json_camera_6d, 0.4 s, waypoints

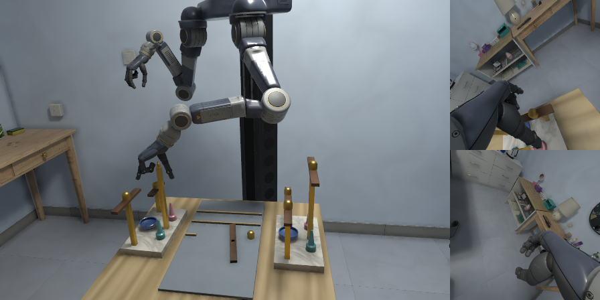R -407 -306 1517, 5 94 35, -84 23 -49, 30, tips 15 24 125, 24 70 126, 7 69 125, -10 40 66, -21 39 59. L -240 89 1096, 5 94 34, 100 -3 -6, 71, tips 15 12 123, 15 -105 124, 6 -44 75, -10 -40 66, -21 -39 59. Base. Camera 605, -5 -94 -34
{"right": {"position": [-0.407, -0.306, 1.517], "rotation": [0.536, 0.266, -0.801, -0.842, 0.228, -0.488], "gripper": 0.030, "thumb": [0.015, 0.024, 0.125], "index": [0.024, 0.070, 0.126], "middle": [0.007, 0.069, 0.125], "ring": [-0.010, 0.040, 0.066], "little": [-0.021, 0.039, 0.059]}, "left": {"position": [-0.240, 0.089, 1.096], "rotation": [0.048, -0.342, 0.939, 0.997, -0.033, -0.063], "gripper": 0.071, "thumb": [0.015, 0.012, 0.123], "index": [0.015, -0.105, 0.124], "middle": [0.006, -0.044, 0.075], "ring": [-0.010, -0.040, 0.066], "little": [-0.021, -0.039, 0.059]}, "base": [0.000, 0.000, 0.000]}

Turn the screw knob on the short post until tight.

{"right": {"position": [-0.407, -0.306, 1.517], "rotation": [0.536, 0.266, -0.801, -0.842, 0.229, -0.488], "gripper": 0.030, "thumb": [0.015, 0.024, 0.125], "index": [0.023, 0.070, 0.126], "middle": [0.006, 0.069, 0.125], "ring": [-0.010, 0.040, 0.066], "little": [-0.022, 0.039, 0.060]}, "left": {"position": [-0.240, 0.089, 1.097], "rotation": [0.024, -0.291, 0.956, 0.999, -0.040, -0.037], "gripper": 0.050, "thumb": [0.015, -0.004, 0.125], "index": [0.015, -0.090, 0.126], "middle": [0.006, -0.044, 0.074], "ring": [-0.010, -0.041, 0.066], "little": [-0.021, -0.039, 0.059]}, "base": [0.000, 0.000, 0.000]}
